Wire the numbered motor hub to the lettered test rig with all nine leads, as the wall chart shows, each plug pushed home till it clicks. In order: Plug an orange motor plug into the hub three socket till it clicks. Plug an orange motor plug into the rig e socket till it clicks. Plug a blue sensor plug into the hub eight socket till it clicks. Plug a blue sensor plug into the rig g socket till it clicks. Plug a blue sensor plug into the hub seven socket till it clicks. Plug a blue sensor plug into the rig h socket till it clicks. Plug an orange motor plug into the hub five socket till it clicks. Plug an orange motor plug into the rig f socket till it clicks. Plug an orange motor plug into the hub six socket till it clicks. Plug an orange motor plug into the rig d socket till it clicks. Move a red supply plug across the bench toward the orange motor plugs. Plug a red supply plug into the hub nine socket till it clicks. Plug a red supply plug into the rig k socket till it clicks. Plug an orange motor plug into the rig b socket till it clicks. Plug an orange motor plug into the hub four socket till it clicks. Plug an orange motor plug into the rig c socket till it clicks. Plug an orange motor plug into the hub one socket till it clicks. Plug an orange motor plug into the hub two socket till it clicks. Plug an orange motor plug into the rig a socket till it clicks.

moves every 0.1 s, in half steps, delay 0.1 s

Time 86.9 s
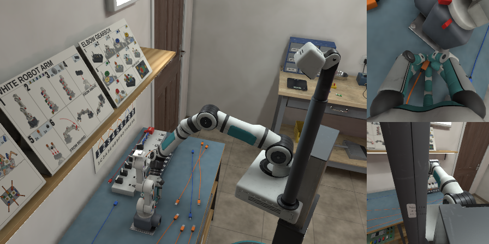C532 R472820547488573433410521539015t500485645i512496644m508510644r492517646l485491646e541695567

R503500503t500503498l509506496
R505500504m499498499r501492497l506507497
R505502504t500499501i501500501m501501501r499495499l502506499
R503500503
R502494501
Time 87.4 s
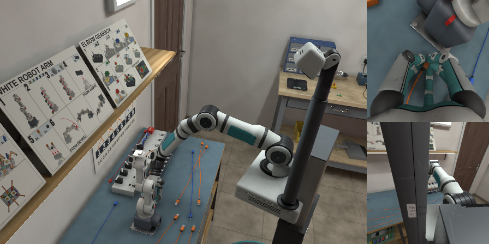C532 R473821548488573433410521539014t500485645i511496644m507510644r494517646l486491646e541696567

R502484501t500501499i499501499m500499499r499493498l504506497
R502472501t500502499i497501498m499497499r500492497l506507496
R502460501
R502454501m499498499
R503460499t500499500i501500500m501501500r498494498l502505498
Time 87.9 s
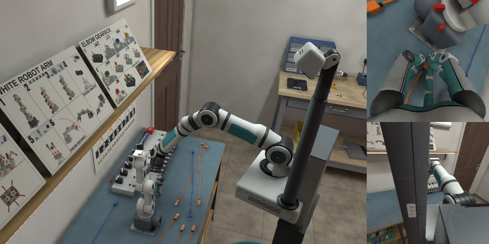C532 R473812548488573433410521539012t500486645i510496644m506509644r493517646l487491646e543690567

R503472499
R502484501
Rt500501500i499501500m499499500r500493498l504506498
Rt500502500i497501499m498497499r501492497l506507497
hold
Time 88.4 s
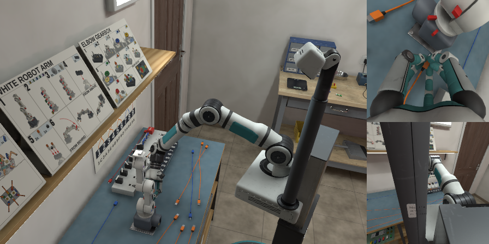C532 R473810548488573433410521539013t500486645i511496644m506509644r493517646l487491646e544687567

hold
Rt500499500i501500500m501501500r498494498l502505498
hold
R502494501
R503480503502498501500t500501499i499501499m500499499r500493497l504506497
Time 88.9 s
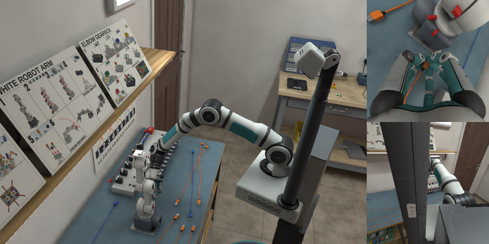C532 R473810548488573433410521539014t500485645i511496644m507510644r493517646l486491646e544687567

R501464509505496504500t500502499i497501499m499497499r501492497l506507496
R500452522509490510500
R500452534514484514500i498501499m499498499
R496460543517480517500t500499501i501500501m501501501r498495499l502505499
R496468548521478519500
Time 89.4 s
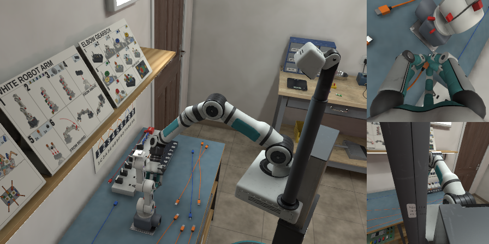C532 R472799555487578439405508530013t500486645i510496644m506509644r493517646l487491646e548679567

R497474552521476519500
R495476556521476519500t500501499i499501499m500499499r500493497l505506497
R495482558521478519500t500502499i497501498m499497498r501492497l506507496
R497484559522478519500
R496488561523478518500m499498499r501492497
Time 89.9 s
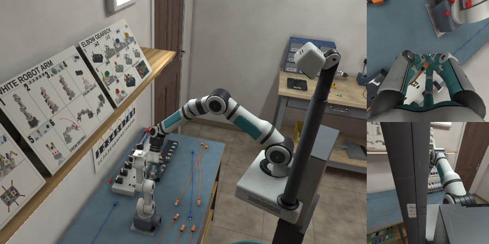C532 R470794570484587453401486508013t500486645i510496644m506509644r493517646l487491646e552674569

R495488562521478517500t500499501i501500501m501501501r499494499l502505499
R495490562521476517500
R497490563523476518500t500499500l502505498
R496492565523478518500t500501499i499501499m499499499r500493497l504506497
R495494562523478518500t500502498i497501498m498497498r501492496l506507496
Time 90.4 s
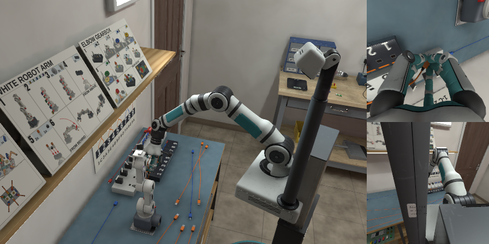C532 R468792588478592467406471482014t500485645i511496645m507510644r493517646l486491646e554672572

R495496562524478516500t500502499
R496496565524478516500m499498499
R496496565524478516500t500499501i501500501m501501501r498495499l502505499
R494498564524478516500l502505499
R494500564525476514500i501500500l502505498
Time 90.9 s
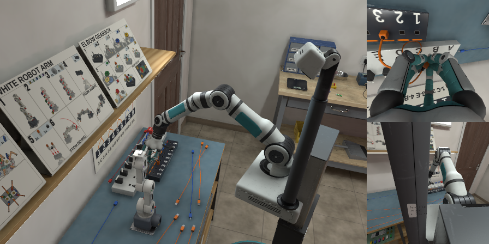C532 R465792608469594484419465453014t500485645i511496645m507510644r493517646l486491647e556673576

R494500564525476514500t500501499i499501499m500499499r500493497l504506497
R494502564525478514500t500502499i497501498m499497499r501491497l506507496
R496504565525478514500t500503498m498497498r501491496l506507496
R495506562527478513500t500502499
R496510561527478513500
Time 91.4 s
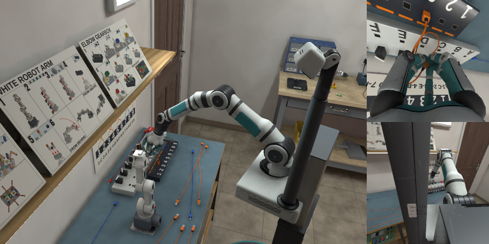C532 R463794624461592497434470431012t500486644i510496644m506509644r494517646l487491646e557676581

R495514556525478512500i498501499
R496518554526480510500
R496526548524482509500
R498532538521484508500
R501536524513490505500
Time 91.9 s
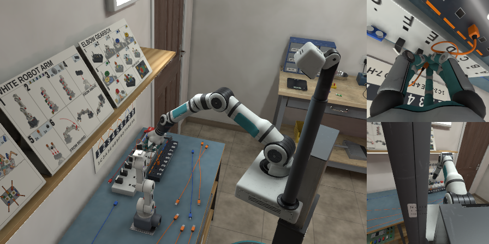C532 R461801639452587509452483414012t500486644i510496644m506509644r494516646l487491646e556682586

R502530511507496503500
R503516503
hold
hold
R502498501
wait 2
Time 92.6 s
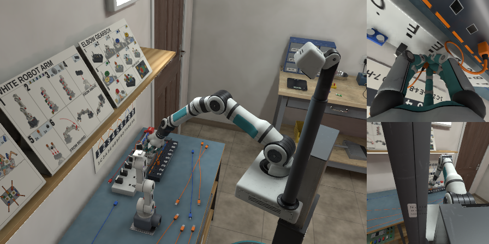C532 R461805640451587510453484413012t500486644i510496644m506509644r494516646l487491646e556685587

hold
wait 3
R507508503502496501500
R509516504502492501500
R506514502
R497506501
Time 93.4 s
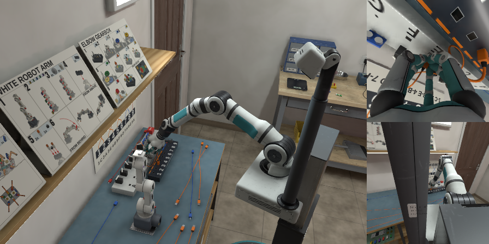C532 R462807641451587509456485411012t500486644i510496644m506509644r494516646l487491646e556687588

R494504498
R494502498
R494502498
R496502499
R496502499
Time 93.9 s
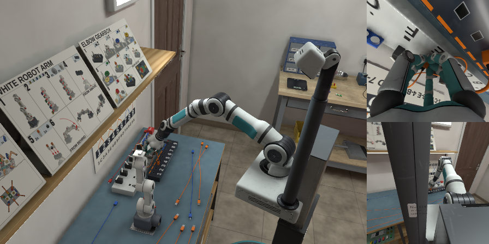C532 R460809640451587509456485411012t500486644i510496644m506509644r494516646l487491646e554689588

R496500499
R500502500m499498499
R503502503t500500501i501500501m501500501r499494499l503506499
R505502504
R505504504i501500500l503506498
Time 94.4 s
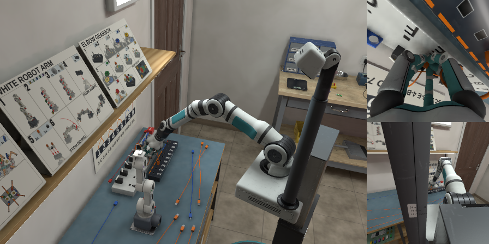C532 R459809640451586509456485411014t500486645i511496645m507510644r493517646l487491647e554690588

R504506500
R505506498t500502499i497501498m498497498r501491496l506507496
R506504496498500495500t500502498
R508500497497500490500
R508498497498500484500t500499500i501500500m501500500r499494498l503505498
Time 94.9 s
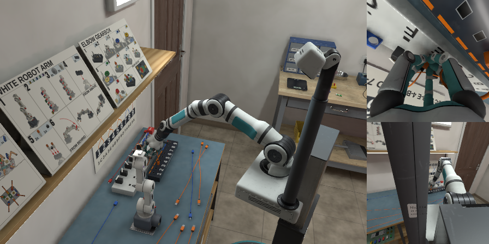C532 R460809640453588509456485411012t500487644i510496644m506509644r493517646l486491646e554691588

R508498497497500480500
R506500496495500479500
R504498500496498481500t500501499i498501499m499498499r501492497l505506497
R506500500496494481500t500502499i497502498m498497498r502491496l507507496
R504502500496490481500
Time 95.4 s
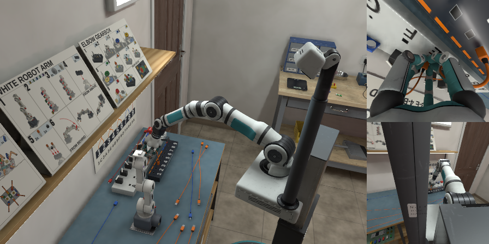C532 R461809640469595505456490411013t500486645i511496644m506509644r493517646l487491646e552695587

R504504500498490482500i497501499
R504504500499496487500t500499501i501500501m501500501r499494498l502505498
R505502498498506493500t500502499i498501499m500498499r501491496l505506496
R506502496499516497500r501491497
R506502496500520500500t500502499
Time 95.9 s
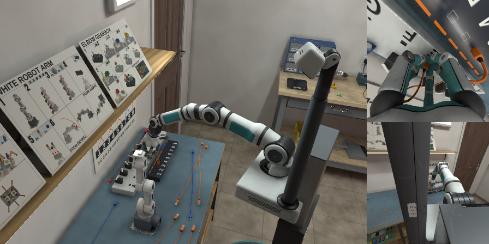C532 R462810639479598504454493412012t500487644i510496644m506509644r493517646l487491646e550700587

R503500497500516500500m499498499r501491497
R502500501500502500500
R501500503500488500500l506507497
R501500503500488500500
hold
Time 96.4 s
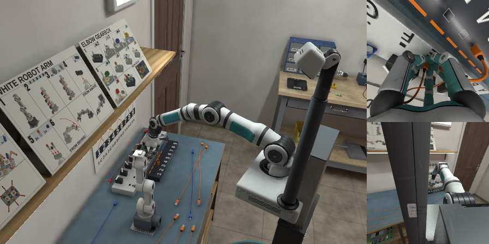C532 R462810640479598504453494412012t500487645i510496644m506509644r494517646l487491646e550701587

R504500500
hold
hold
Rr502492496l506506496
Rt500500501i500501500m501500500r501494497l504505497
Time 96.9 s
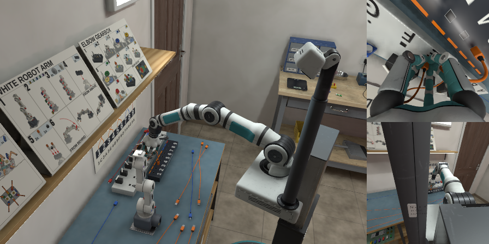C532 R462810640479598504453494412012t500487645i510496644m506509644r494517646l487491646e550701587

Rt500497501i504499502m503503502r498497499l499503499
R504498500t500493502i509498503m506507503r496500501l494501501
R507498498t500496501i506498502m504505502r497499501l496502501
R507500498t500494501i507498502m505506502r494501501l493502501
R507500498t500498500i503499500m502502500r495498500l495504500
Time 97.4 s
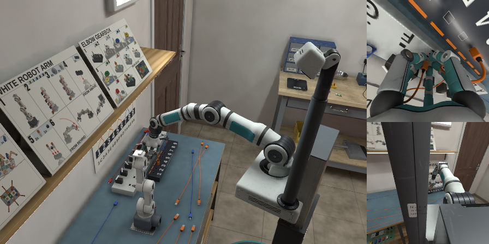C532 R463810639479598504453494412024t500480647i518494647m511516647r490519647l482491647e550700587

R509500499t500495500i505498500m503504500r493501500l492503500
R509498499t500499500i502499500m501501500r495499500l495504500
R506498500t500496500i505499500m503504500r495501499l493502499
R502498501t500494500i507498500m504506500r494504498l491501499
R490494503500506500500i506498500l492500499
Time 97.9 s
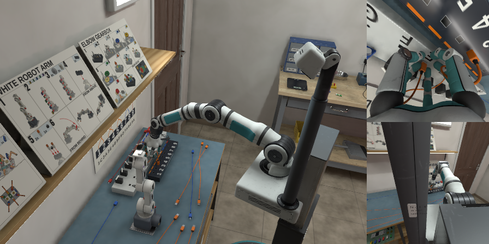C532 R464811639479598504453494412034t500475646i523493646m514519646r484521646l474493646e551699587

R480488503500510500500r495504499l494499500
R473488503500510500500r499502500l500498500
R475490503500510500500r502500501l503498501
R487494501r504499501l504499501
Rr503499501
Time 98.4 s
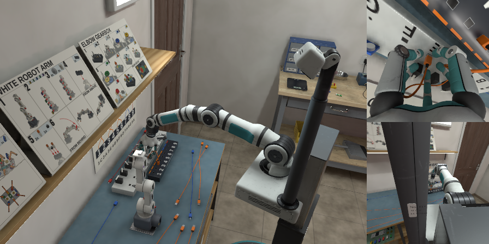C532 R458809640480598506446494416041t500472646i527491646m517523646r482524646l471491647e549705586

hold
R502496501t500501500i499500500m500499500l502500500
Rt500505500i496501500m498496500r503497500l505501500
Rr503496500l505502500
Rt500505500i496502500m497497500r503496500l505502500
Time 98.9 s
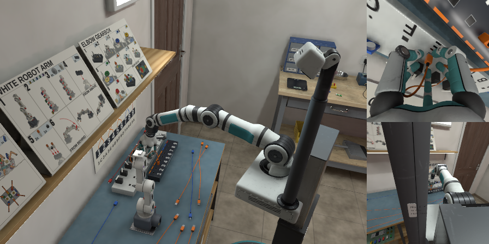C532 R458809640480598506446494416034t500476646i524492646m515520646r485521647l476492647e549705586

Rt500505500i496502500m497497500r503496500l506502500
Rt500505500i496502500m497497500r503496500l506502500
Rt500505500i495501500m498496500r503495500l506502500
Rt500505500i495501500m497496500r503495500l506502500
Rt500505500i495501500m497496500r503495499l506502499
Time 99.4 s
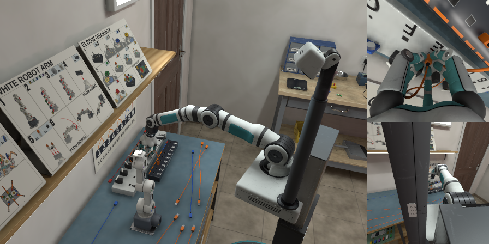C532 R458809640480598506446494416022t500483647i519494647m512516647r489515647l483495647e549705586

Rt500505500i495502500m497496500r504495499l506502499
Rt500505500i495502500m497496500r503496500l506502500
Rt500499500i499500500m497496500r503496500l505501500
Rm498497500r503496500l505501500
Rm500500499r503495500l501500499
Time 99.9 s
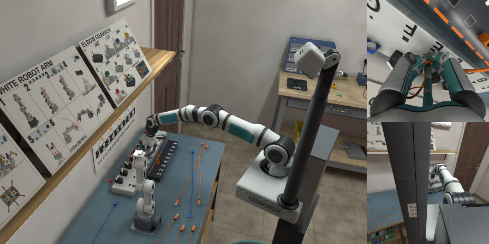C532 R458808640479598506446494416013t500484647i516495648m509512648r493510647l489496648e549705586

Ri500500499r504495499
Rt500502499i497501499m498498499r502497499l504502498
Rt500512494i483506490m489485491r510487489l518507489
Rt500522486i470510479m482475479r517476476l531511477
Rt500527480i463512468m478469468r522470465l537513465
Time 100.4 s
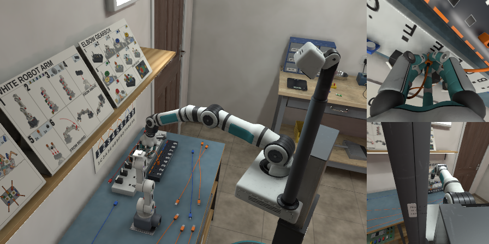C532 R458809640480598506446494416007t500487646i515495647m507510646r496507646l492497646e549705586

R504496501t500526481r521470467l536513466
R504496500i464512469r520471468
Rl535512467
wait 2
R502498501
hold
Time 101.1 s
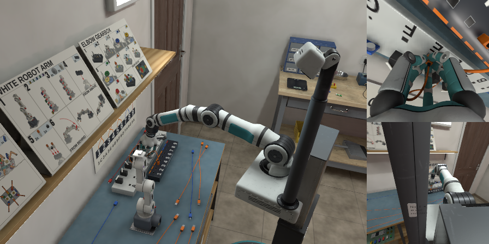C532 R458809640480598506446494416006t500487645i515495646m507510646r496507646l493497646e549704586

hold
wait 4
R504502500
R504504500
R504508500
R507514498
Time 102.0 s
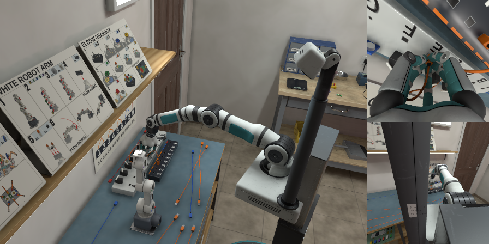C532 R458809640479598506446494416006t500487645i515495646m507511646r496507646l493497646e549705586

R507516498
R510520497
R510522497
R510524497
R510526497
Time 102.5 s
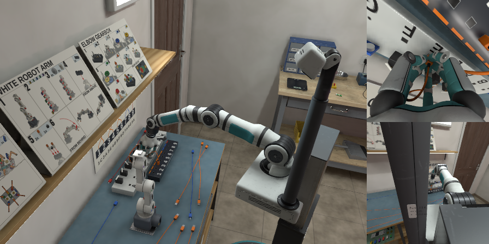C532 R458810640479597506446494416006t500487645i515495646m506511646r496507646l493497646e549705586

R510524497
hold
hold
R510520497
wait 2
R507510498t500522485i468510474m482473474r518474473l531511472
R502500501500500500500t500509493i483505488m492486488r508488488l514505487
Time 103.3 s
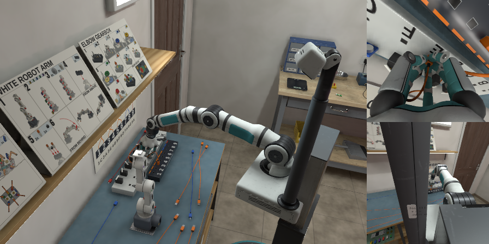C532 R458811640479598506446494416006t500487645i515495646m506511646r496507646l493497646e549706586

R502500501t500493499i502499498m504504498r494507498l491498498
Rt500487502i510497501m509510501r489514501l483495501
R504496501t500486502i511496501m510511502r488515502l481495502
Ri511496502m508510503r492511503l488496503
R503496499t500497500i504499501m503504501r497504501
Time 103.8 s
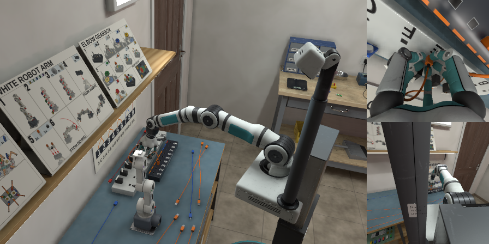C532 R458811640479598506446494416036t500473646i525492646m515521646r485521646l476492646e549705586

R503496499
R503494499t500501500i498501500m499499500
R503492499
R503488499i499500500
R504480500t500498500i502499500m501502500r499502500l498500500
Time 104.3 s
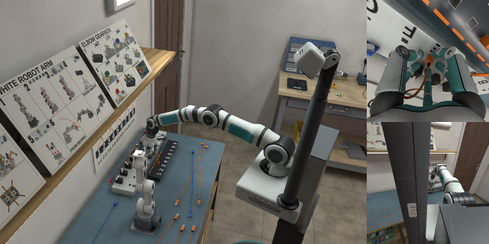C532 R458809640479598506446494416037t500473646i525492647m515521647r484522646l475492647e549704586

R504472501t500494500i506498500m504505500r497504500l495499500
R506462500t500495500r497504500
R521448495
R539436489m501501500
R548430486
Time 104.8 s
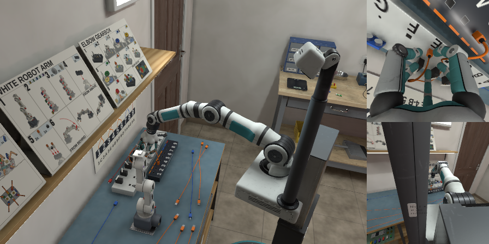C532 R461800640479597506446494416047t500468646i530490647m519526647r482525646l470491647e552690585

R548432486
R548432486500500500500
R547432488
R547432488
R547432488
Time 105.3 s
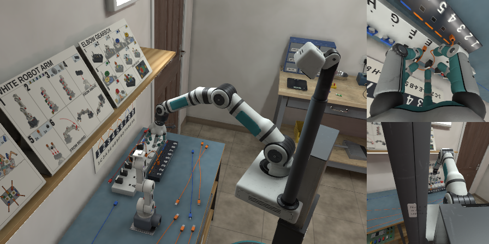C532 R473781636478597507446494416047t500468646i531490647m519526647r481526647l470491647e562668580

R548430486
R546432488
R536434490501498498500
R532440495503498497500t500498500i501499500m501501500r499502500l498499500
R552466492507496494500i502499500m501502500
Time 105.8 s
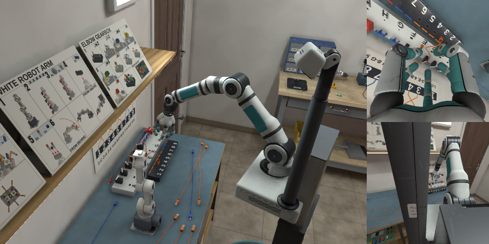C532 R484763633478597508447495415047t500468646i531490647m519526647r481526647l470491647e572654574

R580496488509494493500
R591522486509494493500i501500500
R591536486510494491500
R587544486510494491500
R585546486507494492500
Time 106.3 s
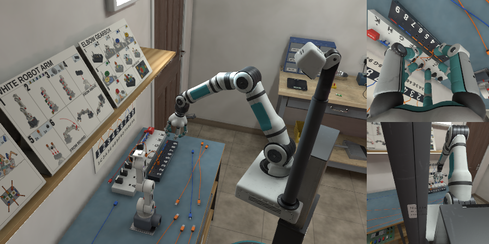C532 R506766630484598515451506413051t500466646i532489647m520528647r480527647l468490647e582645569

R586546484507494492500
R584544483507492494500
R576538482506492496500
R564530484504494495500
R549520485
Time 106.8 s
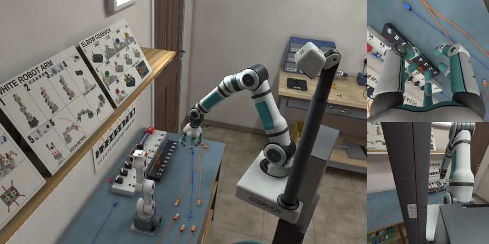C532 R527778625488597520458513410051t500466646i532490647m520528647r480527647l468490647e587642568

R533512487501498496500
R517504494
R507500498
hold
hold
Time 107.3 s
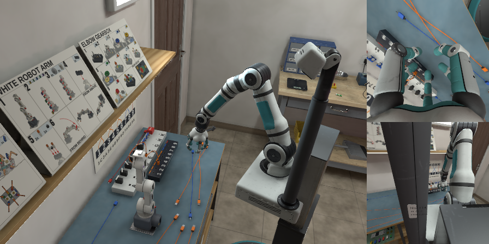C532 R533781623490597521459515410051t500466646i532490647m520528647r480527647l468490647e588641568

hold
B499504500
B497510500
B494517500
B492524500
B490531500
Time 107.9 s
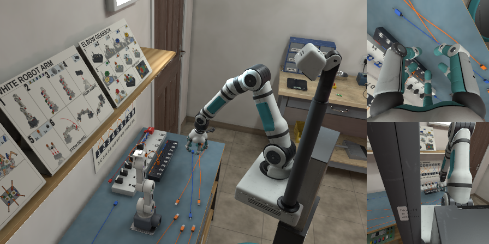C532 R531781617490597521459515410051t500466646i532490647m520528647r480527647l468490647e586641561

B489536500
B487541500
B486546500
B484550500
B483553500
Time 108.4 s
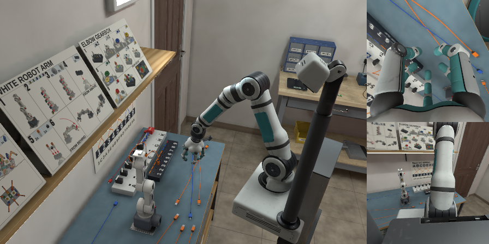C532 R524781593490597521459515410051t500466646i532490647m520528647r480527647l468490647e580641537

B483555499
B483556499
B482556500
B482555500
B483554500
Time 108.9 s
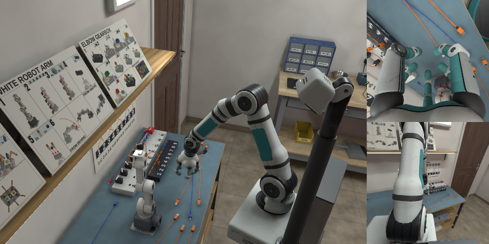C532 R516781562490597521459515410051t500466646i532490647m520528647r480527647l468490647e571641506

B484552500
B485548500
B486544500
B487539500
B489534500
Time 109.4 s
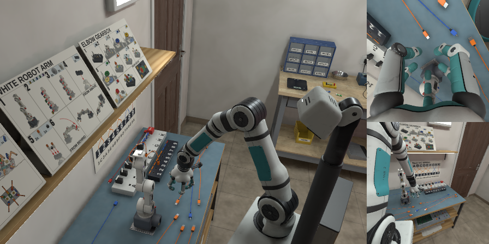C532 R508781536490597521459515410051t500466646i532490647m520528647r480527647l468490647e564641481

B491528500
B493521500
B496514500
B498507500
hold
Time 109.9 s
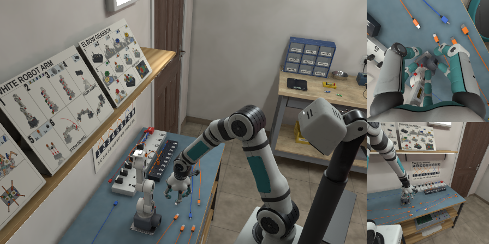C532 R506781526490597521459515410051t500466646i532490647m520528647r480527647l468490647e561641471

hold
hold
hold
R494498515503494499500
R491496535506488500500
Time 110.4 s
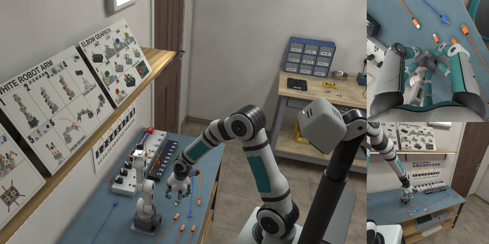C532 R505781529490597522462517409051t500466646i532490647m520528647r480527647l468490647e561642471

R500488556510482502500
R512474569513476505500
R509460570518472509500
R494450564522472511500
R467446558522476511500
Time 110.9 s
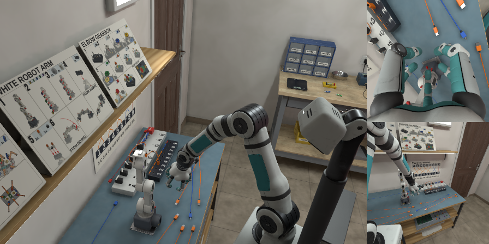C532 R504773545479593531481527406052t500466646i532490647m520528647r480527647l468490647e565641474

R440448554520480510500
R422456551513482505500
R414466550508486501500
R410476551503488497500
R408482548498490493500
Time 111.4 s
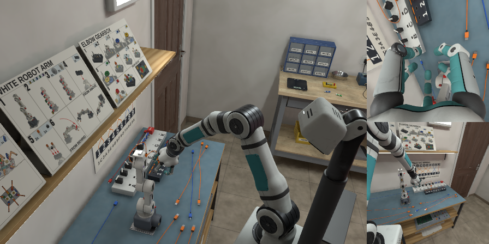C532 R483763560471588537495537407052t500466646i532490647m520528647r480527647l468490647e558646478

R405488545495490492500
R404494538494490489500
R405500523492490486500
R408504511492492486500
R411506491496494483500
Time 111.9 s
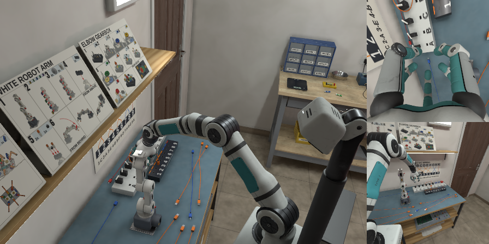C532 R457762568479594528507530405052t500466646i532490647m520528647r480527647l468490647e541665488

R415506471499496480500
R416504452507500481500
R419500437519504484500
R423498427530506490500
R428502425534506496500
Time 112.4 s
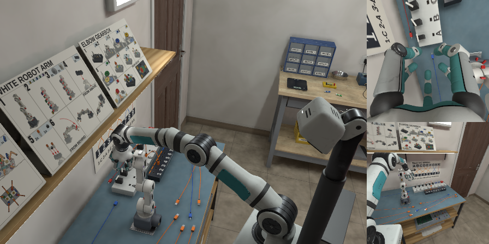C532 R434764555495592538512539409052t500466646i532490647m520528647r480528647l468490647e524683481

R443528442532504502500
R467566474525500503500
R490596503519500501500
R504606517518500503500
R511606517518498505500
